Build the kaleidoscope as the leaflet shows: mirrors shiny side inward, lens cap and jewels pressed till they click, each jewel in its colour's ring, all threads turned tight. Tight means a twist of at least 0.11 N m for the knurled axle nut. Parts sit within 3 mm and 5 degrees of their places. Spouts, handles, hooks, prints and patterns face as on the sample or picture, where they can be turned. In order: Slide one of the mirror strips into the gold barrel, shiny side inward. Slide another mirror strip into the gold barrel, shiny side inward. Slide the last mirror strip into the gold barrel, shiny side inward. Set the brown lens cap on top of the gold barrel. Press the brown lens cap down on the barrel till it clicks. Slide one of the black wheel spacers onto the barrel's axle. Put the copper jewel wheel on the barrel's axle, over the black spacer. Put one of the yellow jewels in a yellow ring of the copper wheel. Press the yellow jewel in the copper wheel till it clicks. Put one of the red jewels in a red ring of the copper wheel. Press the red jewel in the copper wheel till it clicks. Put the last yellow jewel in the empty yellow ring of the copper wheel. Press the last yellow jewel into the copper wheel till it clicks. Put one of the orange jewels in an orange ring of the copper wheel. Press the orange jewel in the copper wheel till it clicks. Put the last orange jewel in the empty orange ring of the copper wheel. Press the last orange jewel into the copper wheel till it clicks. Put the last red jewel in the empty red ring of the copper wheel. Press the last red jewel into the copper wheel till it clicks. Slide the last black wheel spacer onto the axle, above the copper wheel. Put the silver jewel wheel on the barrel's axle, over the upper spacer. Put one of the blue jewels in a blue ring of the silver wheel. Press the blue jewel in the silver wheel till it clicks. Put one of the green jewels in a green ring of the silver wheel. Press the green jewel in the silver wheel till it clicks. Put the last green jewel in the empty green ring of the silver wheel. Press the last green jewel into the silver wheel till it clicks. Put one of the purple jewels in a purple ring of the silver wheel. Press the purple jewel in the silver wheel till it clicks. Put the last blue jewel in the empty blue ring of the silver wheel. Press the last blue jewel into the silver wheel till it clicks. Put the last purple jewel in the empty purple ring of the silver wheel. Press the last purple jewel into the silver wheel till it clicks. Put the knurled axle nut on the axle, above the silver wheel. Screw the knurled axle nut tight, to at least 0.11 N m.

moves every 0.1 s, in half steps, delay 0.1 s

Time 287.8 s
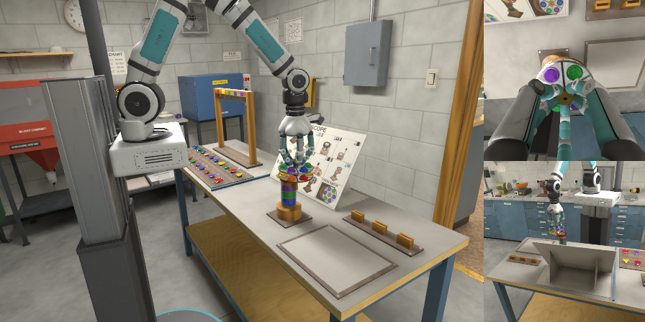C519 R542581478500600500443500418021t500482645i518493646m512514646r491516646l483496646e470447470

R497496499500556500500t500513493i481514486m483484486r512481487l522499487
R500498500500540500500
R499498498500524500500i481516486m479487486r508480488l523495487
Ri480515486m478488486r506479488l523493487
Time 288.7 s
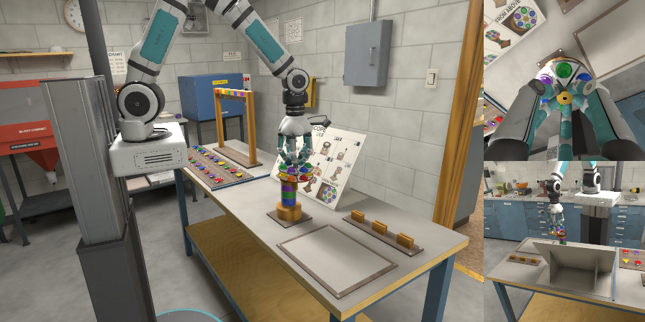C519 R542581478500600500417500444021t500482646i519495646m515512646r494516646l483499646e470447470

R499496498500524500500m474491486l525488487
R499496498500524500500t501514492m473491486r503478488l525489486
R497496499500516500500t501514492i482513486r503476487l521501487
Ri488510491m477490486l514518489
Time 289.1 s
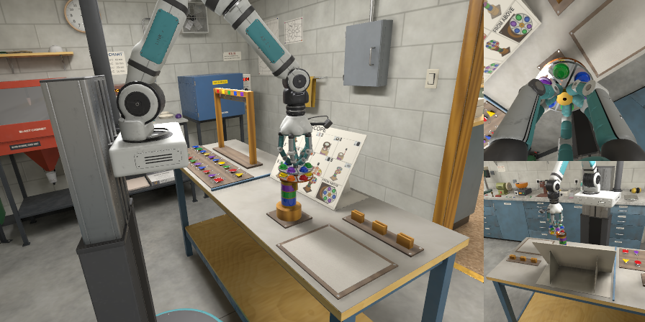C519 R542581478500600500410500456021t500482646i516496645m513512646r492518646l489485644e470447469

Rt500514492i489510492m478491487r506475486l515517489
Rt500513493m478492487
Rt500510495i491506494m483491490r508479489l514509491
Rt500504498i496503498m493496497r502491497l505505497
Rt500499500i500500499m500500499r499500500l499500500
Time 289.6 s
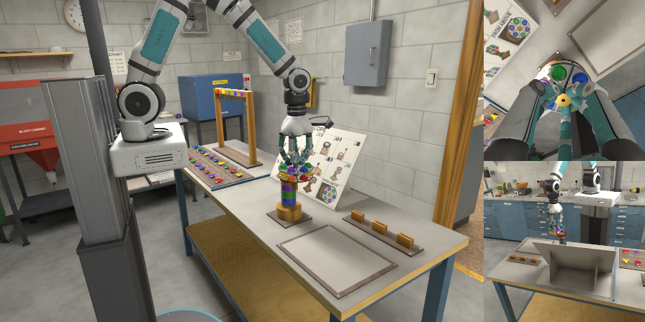C519 R543581477500600500409500458021t500483646i515497644m512512646r491519647l488485644e470447469

R493498504500502500500i500500499m500501500r499500500
Rt500500499i500500499m499501499l499500500
Rt500500499i500501499m498501499r499500500
Rt500498500i501500499m498502499r498502500l498499500
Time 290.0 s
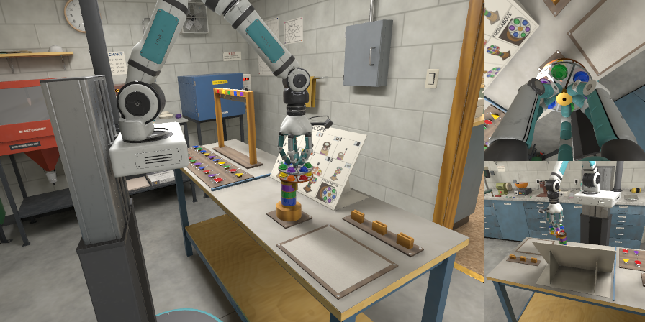C519 R542581478500600500409500459025t500481646i518496645m515513646r490520647l486485645e470447469

Rt500498500i502500499m499504499r497503500l497499500
Rm498504499
R496498501i501500499
Ri499501499
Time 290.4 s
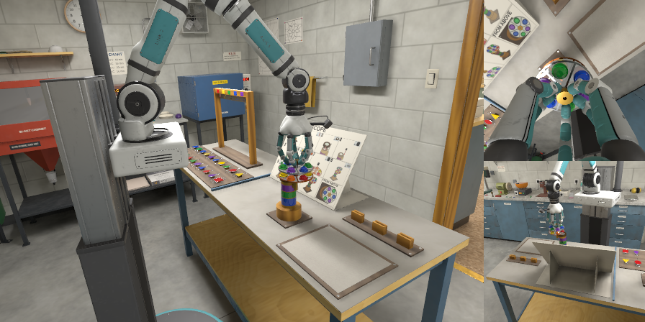C519 R542581478500600500409500459030t500479646i521495645m515517645r488522647l484484645e470447470

R497488499t500495500i504499499m502504500r497502499l493502500
R497474499t500491500i509496500m504507501r495504499l489504501
R495452497t500490500i512494501m505508501r494504499l487504501
R491432497t500493501i508496502l491503501
